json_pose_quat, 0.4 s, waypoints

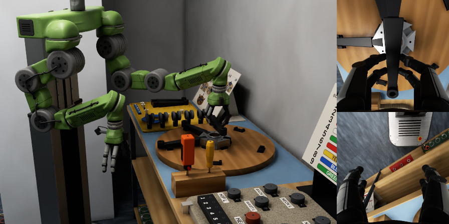R 266 -181 58, 0 0 -100, 0 100 0, 126, tips 18 -74 147, 18 74 147, -18 74 147, -18 -74 147. L 601 147 147, -4 5 -100, 87 50 -1, 24, tips 19 20 146, 18 -20 146, -18 -18 145, -18 19 145. Base. Camera 966 -1565 782, -31 90 -32, 95 32 -1
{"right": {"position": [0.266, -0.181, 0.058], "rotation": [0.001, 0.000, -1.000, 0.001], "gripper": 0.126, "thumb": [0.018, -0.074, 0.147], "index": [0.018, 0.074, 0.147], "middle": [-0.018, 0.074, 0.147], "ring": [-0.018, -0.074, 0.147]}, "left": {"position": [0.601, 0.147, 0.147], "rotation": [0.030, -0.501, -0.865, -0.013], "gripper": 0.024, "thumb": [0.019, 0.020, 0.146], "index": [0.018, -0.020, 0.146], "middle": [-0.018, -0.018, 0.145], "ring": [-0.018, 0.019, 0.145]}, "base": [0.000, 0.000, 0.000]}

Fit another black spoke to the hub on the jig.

{"right": {"position": [0.266, -0.182, 0.058], "rotation": [0.001, 0.000, -1.000, 0.000]}, "left": {"position": [0.622, 0.033, 0.118], "rotation": [0.024, -0.612, -0.791, -0.017], "gripper": 0.009, "thumb": [0.019, -0.011, 0.130], "index": [0.018, 0.022, 0.121], "middle": [-0.018, 0.022, 0.122], "ring": [-0.018, -0.020, 0.123]}}
